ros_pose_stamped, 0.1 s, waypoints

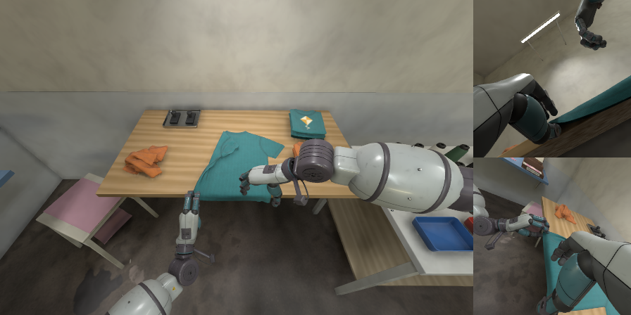R 517 -81 109, 0 -1 -100, 46 89 -1, 89, tips 21 3 153, 30 113 155, 6 113 155. L 566 164 4, 98 0 -18, -18 0 -98, 19, tips 22 -37 154, 30 -76 155, 5 -77 155. Base. Head 0 48. Camera 190 0 671, 67 0 -74, 0 -100 0
right_pose: {position: {x: 0.5172, y: -0.0806, z: 0.1093}, orientation: {x: -0.235, y: -0.972, z: 0.004, w: 0.001}}
right_gripper: {position: 0.0895}
right_thumb: {thumb_x: 0.0213, thumb_y: 0.0030, thumb_z: 0.1535}
right_index: {index_x: 0.0297, index_y: 0.1130, index_z: 0.1545}
right_middle: {middle_x: 0.0058, middle_y: 0.1128, middle_z: 0.1547}
left_pose: {position: {x: 0.5656, y: 0.1644, z: 0.0042}, orientation: {x: -0.543, y: 0.542, z: -0.454, w: 0.452}}
left_gripper: {position: 0.0188}
left_thumb: {thumb_x: 0.0217, thumb_y: -0.0374, thumb_z: 0.1535}
left_index: {index_x: 0.0297, index_y: -0.0760, index_z: 0.1549}
left_middle: {middle_x: 0.0055, middle_y: -0.0773, middle_z: 0.1549}
base: {forward: 0.0000, left: 0.0000, turn_left: 0.000}
head: {pan: 0.000, tilt: 0.837}

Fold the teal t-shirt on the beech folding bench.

right_pose: {position: {x: 0.5173, y: -0.0806, z: 0.1094}, orientation: {x: -0.240, y: -0.971, z: 0.005, w: 0.002}}
right_gripper: {position: 0.0899}
right_thumb: {thumb_x: 0.0214, thumb_y: 0.0028, thumb_z: 0.1534}
right_index: {index_x: 0.0296, index_y: 0.1135, index_z: 0.1545}
right_middle: {middle_x: 0.0058, middle_y: 0.1130, middle_z: 0.1547}
left_pose: {position: {x: 0.5636, y: 0.1644, z: 0.0052}, orientation: {x: -0.543, y: 0.542, z: -0.454, w: 0.453}}
left_gripper: {position: 0.0056}
left_thumb: {thumb_x: 0.0217, thumb_y: -0.0443, thumb_z: 0.1535}
left_index: {index_x: 0.0297, index_y: -0.0681, index_z: 0.1549}
left_middle: {middle_x: 0.0055, middle_y: -0.0694, middle_z: 0.1549}
base: {forward: 0.0004, left: 0.0000, turn_left: 0.000}
head: {pan: -0.005, tilt: 0.836}
